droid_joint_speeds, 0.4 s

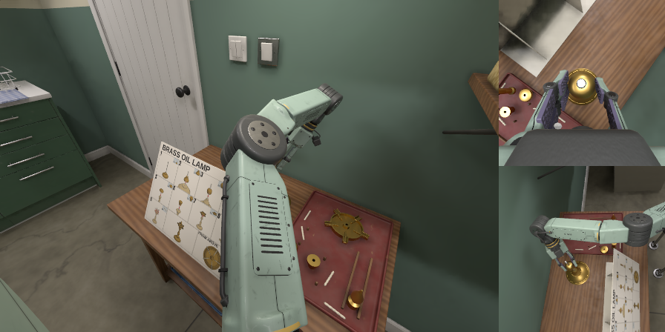R joints -40 114 111 58 82 107 51, 797 252 209, -26 45 -86, 87 50 0, 45. Torso joints 600. Base. Camera 232 43 614, 70 40 -59, 50 -87 0

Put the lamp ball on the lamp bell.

[-0.04, -0.19, 0.08, 0.16, 0.08, -0.20, -0.18, 0.70, 0.000, 0.000, 0.000, 0.000]
